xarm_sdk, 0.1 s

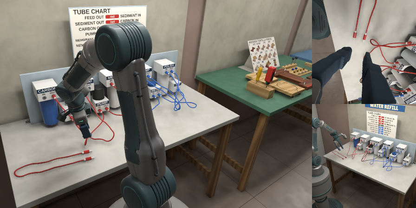R 480 127 178, 30 -18 -94, 95 3 30, 32. Base. Camera -420 190 796, 80 -35 -49, -37 -93 6
arm.set_servo_cartesian([479.9, 127.3, 178.4, 162.5, 10.2, 88.5])
arm.set_gripper_position(305)
base.move(0.0, 0.0, 0.0)

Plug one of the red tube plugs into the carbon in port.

arm.set_servo_cartesian([479.4, 127.6, 160.5, 162.5, 10.2, 88.5])
